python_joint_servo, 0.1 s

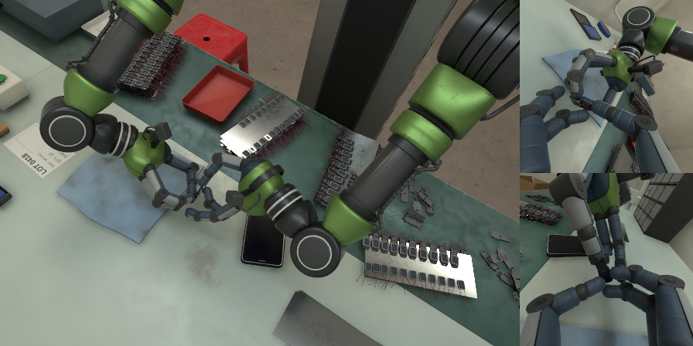R joints 8 16 41 35 -103 -60, 426 -76 55, 4 93 -38, 91 12 40, 0, tips 0 -10 128, 12 13 132, -12 2 128. L joints -12 8 42 95 -99 9, 396 -83 94, 17 -92 -35, -64 -37 67, 20, tips 0 -10 134, 12 -66 146, -12 -29 129. Torso joints 748. Camera 637 151 621, -49 -25 -84, -56 82 9
right.servo_j([0.132, 0.274, 0.710, 0.603, -1.791, -1.052])
right.gripper.move(0.000)
right.move_thumb(0.000, -0.010, 0.128)
right.move_index(0.012, 0.013, 0.132)
right.move_middle(-0.012, 0.002, 0.128)
left.servo_j([-0.218, 0.144, 0.728, 1.656, -1.731, 0.161])
left.gripper.move(0.020)
left.move_thumb(0.000, -0.010, 0.134)
left.move_index(0.012, -0.066, 0.146)
left.move_middle(-0.012, -0.029, 0.129)
torso.move(0.748)

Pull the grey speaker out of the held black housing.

right.servo_j([0.128, 0.273, 0.711, 0.606, -1.786, -1.049])
right.move_thumb(0.000, -0.003, 0.124)
right.move_index(0.012, 0.002, 0.126)
right.move_middle(-0.012, 0.000, 0.127)
left.servo_j([-0.227, 0.152, 0.714, 1.663, -1.728, 0.153])
left.gripper.move(0.005)
left.move_thumb(0.000, -0.013, 0.131)
left.move_index(0.012, -0.065, 0.147)
left.move_middle(-0.012, -0.024, 0.129)
